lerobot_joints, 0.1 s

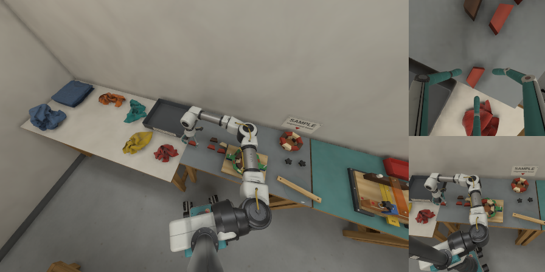R joints 85 22 -94 74 -94 84 84, 580 -18 49, -1 -1 -100, -85 52 0, 84, tips 0 -48 200, 42 25 200, -42 24 199. Torso joints 406. Base. Camera 56 -17 1044, 49 -9 -87, -19 -98 0
{"j1.pos": 85.2, "j2.pos": 21.9, "j3.pos": -93.7, "j4.pos": 74.4, "j5.pos": -93.7, "j6.pos": 83.5, "j7.pos": 84.2, "grip.pos": 48, "thumb_x.pos": 0.0, "thumb_y.pos": -47.9, "thumb_z.pos": 199.6, "index_x.pos": 42.0, "index_y.pos": 24.7, "index_z.pos": 199.8, "middle_x.pos": -41.8, "middle_y.pos": 24.0, "middle_z.pos": 199.3, "t1.pos": 406.0, "forward.pos": 0.0, "left.pos": 0.0, "turn_left.pos": 0.0}

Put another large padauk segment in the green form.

{"j1.pos": 84.8, "j2.pos": 21.9, "j3.pos": -93.9, "j4.pos": 74.4, "j5.pos": -94.2, "j6.pos": 82.7, "j7.pos": 84.3, "grip.pos": 48, "thumb_x.pos": 0.0, "thumb_y.pos": -48.1, "thumb_z.pos": 199.7, "index_x.pos": 42.5, "index_y.pos": 25.2, "index_z.pos": 199.7, "middle_x.pos": -41.4, "middle_y.pos": 24.1, "middle_z.pos": 199.3, "t1.pos": 406.1, "forward.pos": -0.1, "left.pos": -0.1, "turn_left.pos": 0.0}
